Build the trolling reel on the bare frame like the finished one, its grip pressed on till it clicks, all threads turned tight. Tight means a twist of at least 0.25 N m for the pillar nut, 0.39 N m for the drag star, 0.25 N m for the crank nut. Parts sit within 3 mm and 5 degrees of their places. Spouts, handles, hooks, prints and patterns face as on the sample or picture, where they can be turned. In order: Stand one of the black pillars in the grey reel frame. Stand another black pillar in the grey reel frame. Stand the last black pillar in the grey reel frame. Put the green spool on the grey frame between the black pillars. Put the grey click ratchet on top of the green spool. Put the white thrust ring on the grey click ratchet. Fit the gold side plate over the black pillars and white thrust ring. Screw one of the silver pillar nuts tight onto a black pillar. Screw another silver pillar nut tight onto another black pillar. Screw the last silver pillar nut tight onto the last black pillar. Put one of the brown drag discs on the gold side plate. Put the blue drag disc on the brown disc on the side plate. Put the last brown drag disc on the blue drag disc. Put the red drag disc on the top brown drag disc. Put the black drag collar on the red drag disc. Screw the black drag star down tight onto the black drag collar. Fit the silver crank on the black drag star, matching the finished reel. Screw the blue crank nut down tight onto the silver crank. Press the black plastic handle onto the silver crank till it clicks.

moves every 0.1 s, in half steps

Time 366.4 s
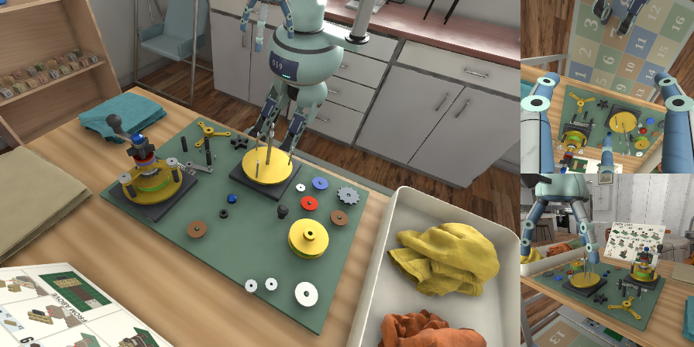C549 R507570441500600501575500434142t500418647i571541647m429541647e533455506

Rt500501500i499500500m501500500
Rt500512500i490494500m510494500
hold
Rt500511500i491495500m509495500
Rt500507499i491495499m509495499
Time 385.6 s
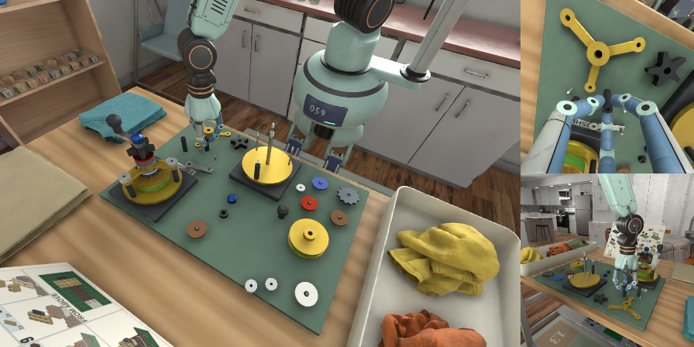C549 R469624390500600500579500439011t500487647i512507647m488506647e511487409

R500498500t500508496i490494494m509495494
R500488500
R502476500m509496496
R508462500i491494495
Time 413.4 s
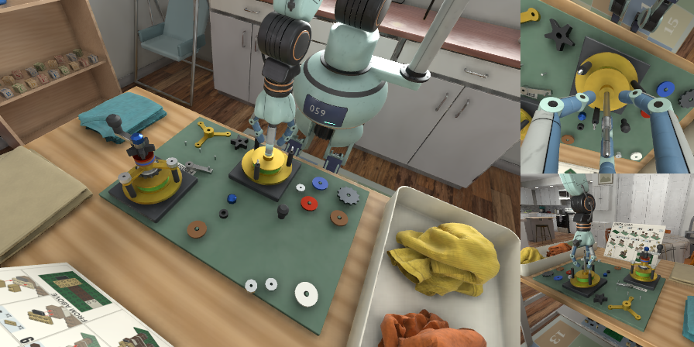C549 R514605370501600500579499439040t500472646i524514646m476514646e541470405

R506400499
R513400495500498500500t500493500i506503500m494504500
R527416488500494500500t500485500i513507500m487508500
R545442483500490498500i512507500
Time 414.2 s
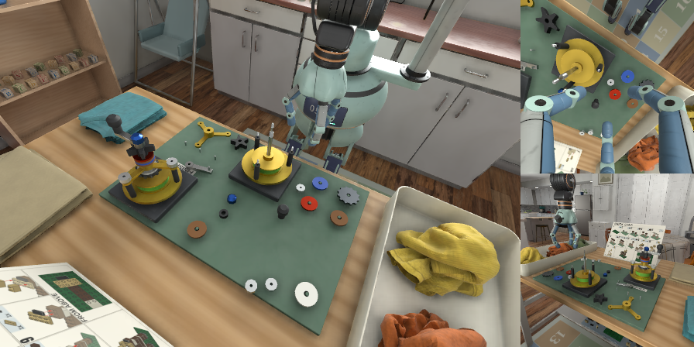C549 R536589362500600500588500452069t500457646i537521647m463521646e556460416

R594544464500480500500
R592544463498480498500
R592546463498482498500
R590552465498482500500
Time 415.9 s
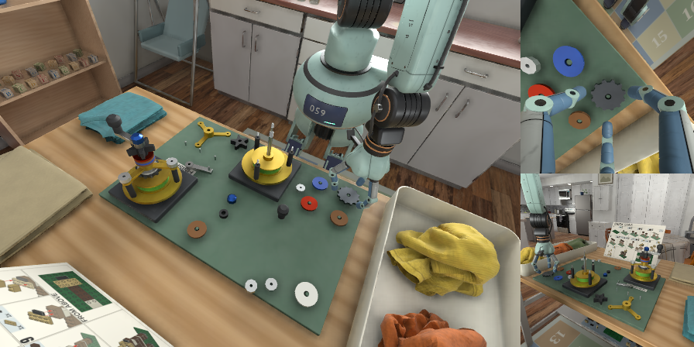C549 R568626350500600500596500474069t500457646i537521647m463521646e565481382

R501528504t500504500i496498500m504498500
R500524502
R500516502t500504500i496498500m504498500
R500508500t500504500i496497500m504498500
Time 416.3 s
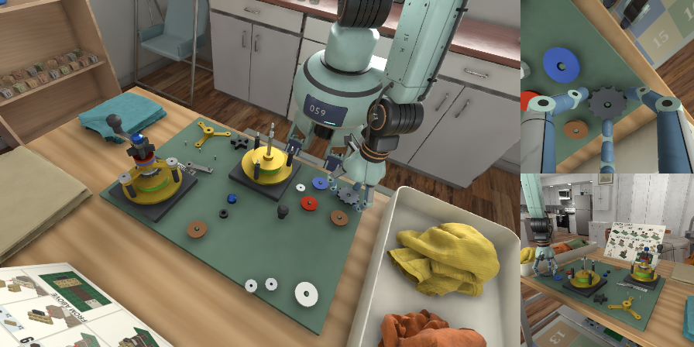C549 R568631351500600500597500474062t500461646i533519647m467520646e565485378

Rt500504500i496497500m504498500
Rt500504500i496497500m504498500
Rt500504500i495498500m504497500
Rt500504500i495498500m504497500
Rt500499500i499500499
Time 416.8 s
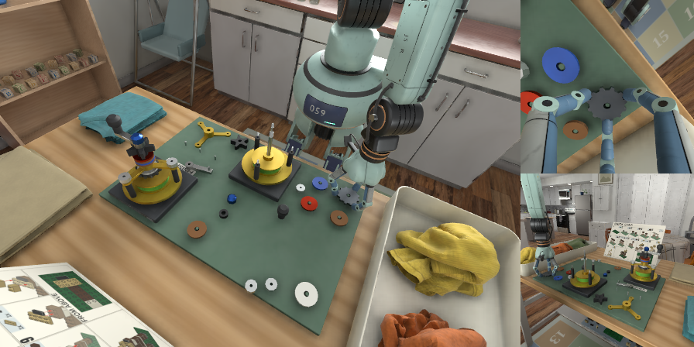C549 R568631351500600500597500474052t500466646i529517647m470517647e565485378

Rt500502499i495497498m504498499
Rt500508498i489493496m510495497
R500498500t500514496i483490494m516492494
R500488500i483491494m516491494
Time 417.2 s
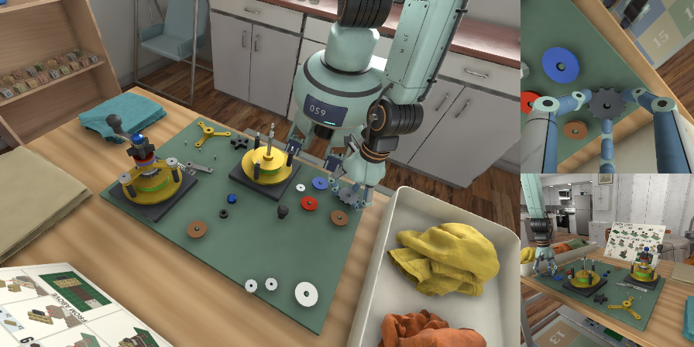C549 R568631351500600500596500474049t500467646i528516646m472516646e565485378

R498474500i484491494
R495448503m515492494
R487426505
R471416512
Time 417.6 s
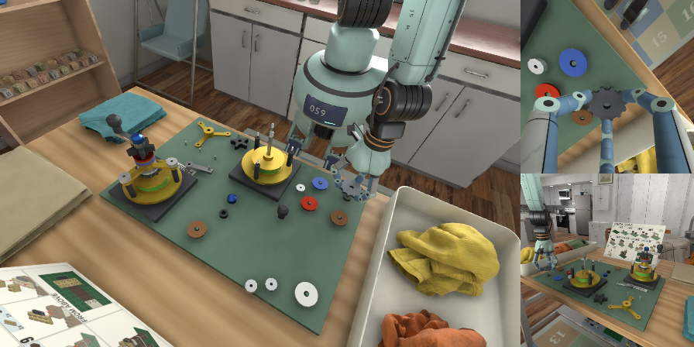C549 R567620351500600500596500474048t500468646i527515646m473515646e564477386

R455414517
R444420522
R433428524
R426434526
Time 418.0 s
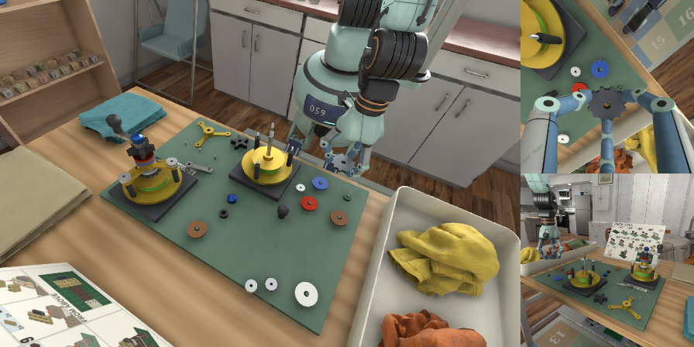C549 R555603355500600500596500474048t500468646i527515646m473515646e560466402

R422440528
R420448529
R413450532
R413454532
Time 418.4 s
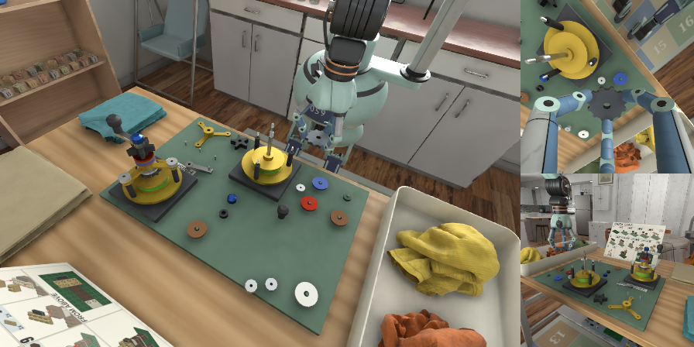C549 R537591362501600500596499474048t500468646i528515646m473515646e556461414

R415456530
R420462527
R426472526
R440488521
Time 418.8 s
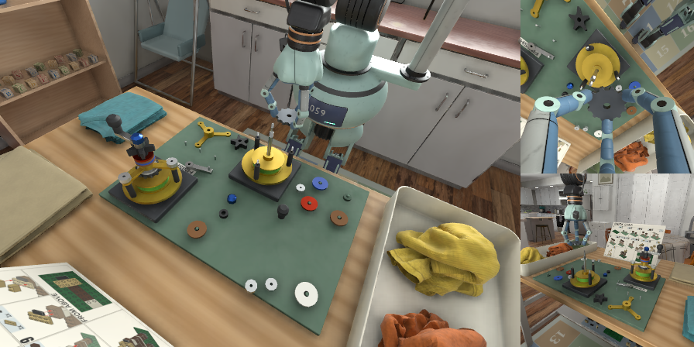C549 R520582368501600500596499474048t500468646i527515646m473515646e554459420

R455502517
R476516507
R491522502
R500514500
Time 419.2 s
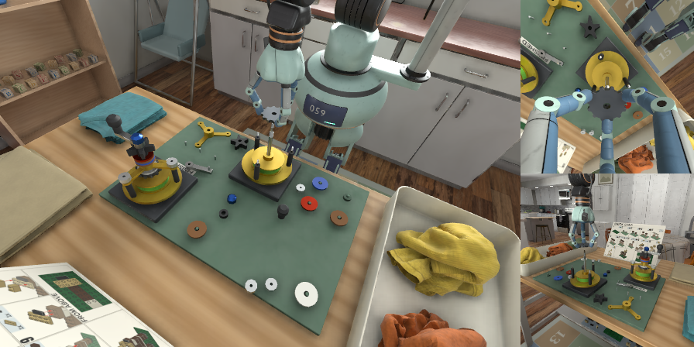C549 R513585370501600500597499474048t500468646i527515646m473515646e551460419

hold
hold
R500500500
hold
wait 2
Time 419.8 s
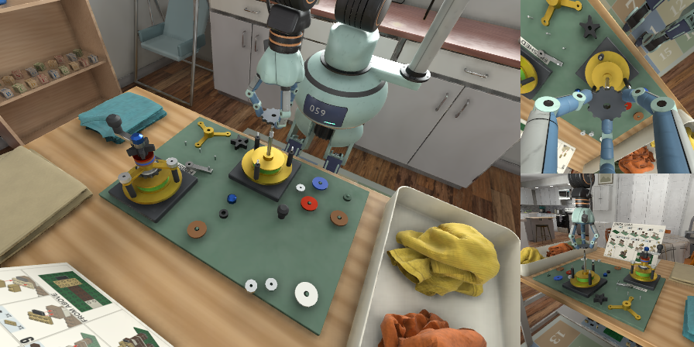C549 R513586370500600500596500474048t500468646i528515646m473515646e551460418

R500508498500500502500
R500518498m515493494
R500530500502500502500
R500536500
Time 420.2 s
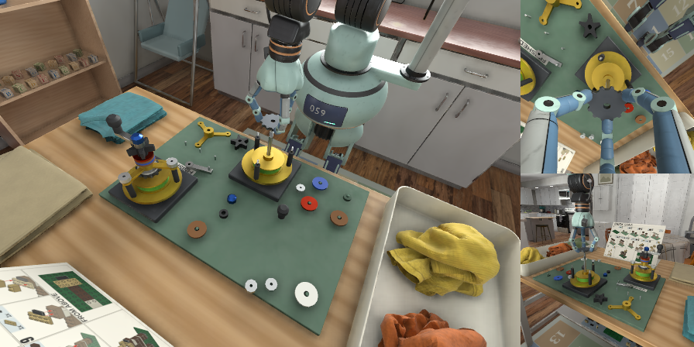C549 R513591370499600501596501474048t500468646i528515646m473516646e549461416

R500534500
R500528500
R500520500
R502518500
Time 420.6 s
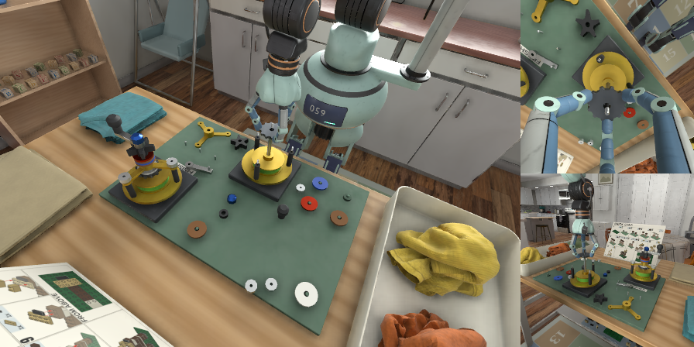C549 R513596370499600501596501474048t500468646i528515646m473516646e546464412

R500530500
R500542500
R500548500
R500548500
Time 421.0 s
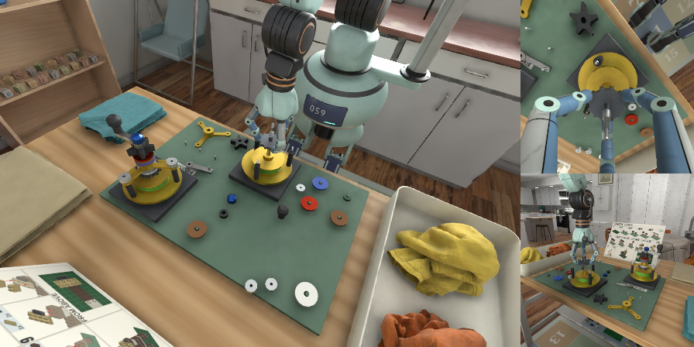C549 R514606370499600501596501474048t500468646i528515646m473516646e543468407

R500546500
R500542500
R500532500
R500518500
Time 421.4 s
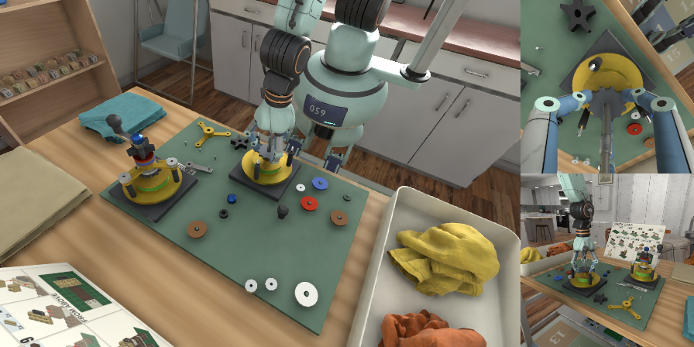C549 R514614370499600501596501474048t500468646i528515646m473516646e539473401

R500506500
hold
R500500500
hold
Rt500509497i488494496m511495496
Rt500503499i496498499m504498499
Rt500499500i501500500m499500500
Rt500497500i503501500m497501500
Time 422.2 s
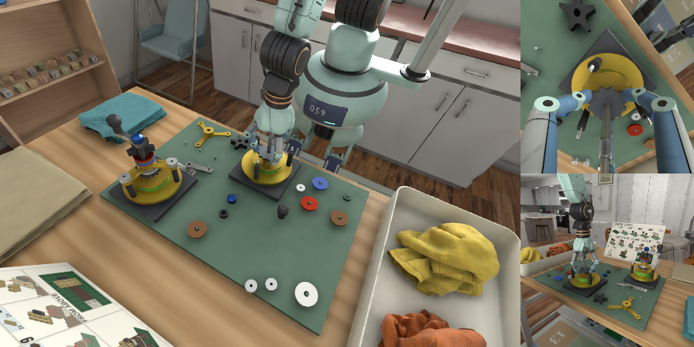C549 R513614370499600500596501474050t500466646i529516646m472516646e538473401

Rt500495500i504502500m496502500
Rt500492500i507505500m493504500
hold
Rt500497501i504503500m496503501
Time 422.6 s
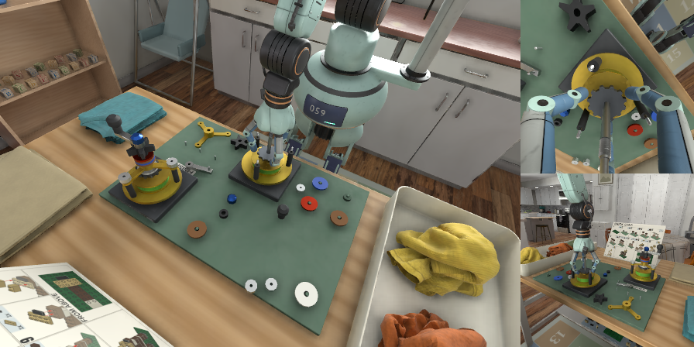C549 R514614370499600500596501474064t500459646i535519647m466519646e538473401

Ri501501500
hold
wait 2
R500498500
R500488500
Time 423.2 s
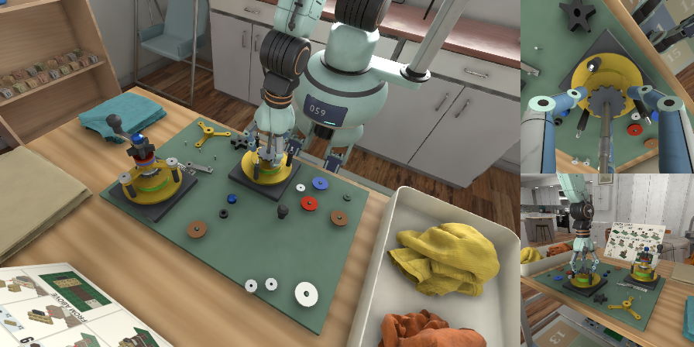C549 R514614370499600501596501474067t500459647i536520646m465521647e538473401

R500474498
R503456486
R507446471
R513452443
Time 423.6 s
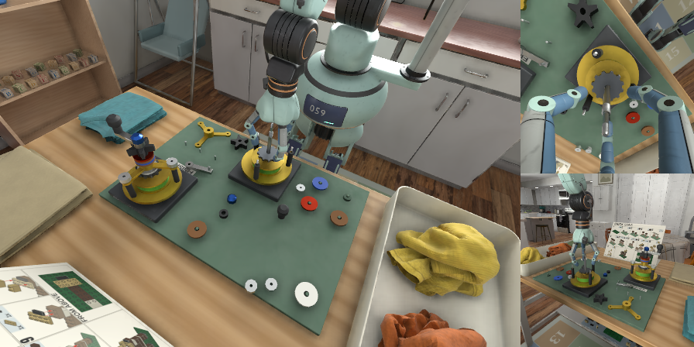C549 R514604366498600500596502474067t500459647i536520646m465521647e542469405

R519464416500500498500t500501500m501499500
R522480401t500508498i491495498m509494498
R521490396t500503500i497499500m502498500
R521498398t500511498i487493497m512493497
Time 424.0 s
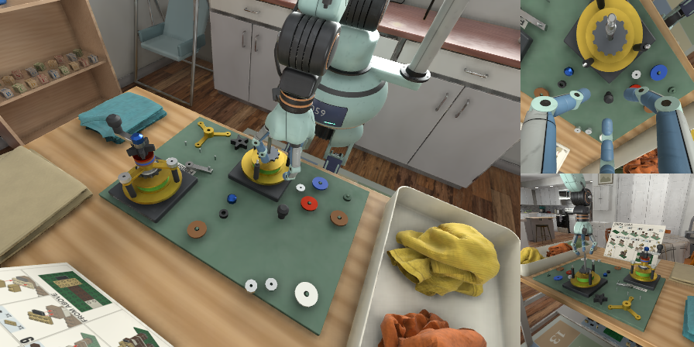C549 R519600344499600501596501474056t500464646i531518646m469518646e545472398

R523502399t500498501i502501501m498501501
R523506399
R523508399
R523512399t500498500
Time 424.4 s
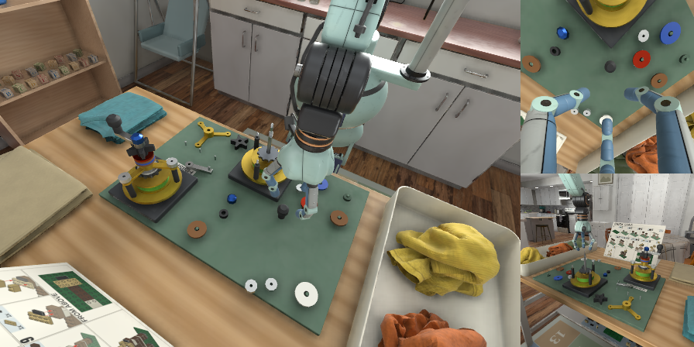C549 R524602322499600501596501474059t500462647i532518646m468518647e547482386

R521516398i501501500
R520522402496500499500
R522528404
R519540408
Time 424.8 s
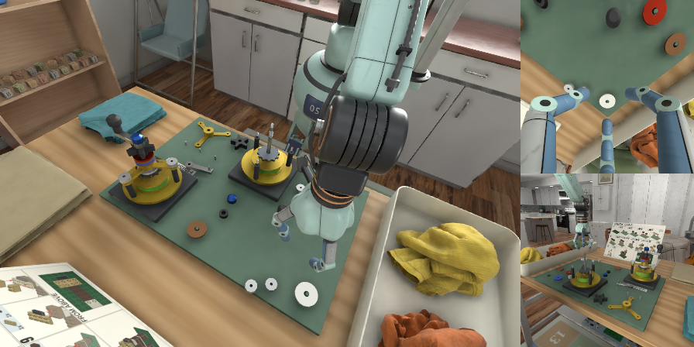C549 R529607300500600501596501474059t500462647i533519646m468518647e548497373

R517554416
R512566437
R509572461498500500500
R502558482
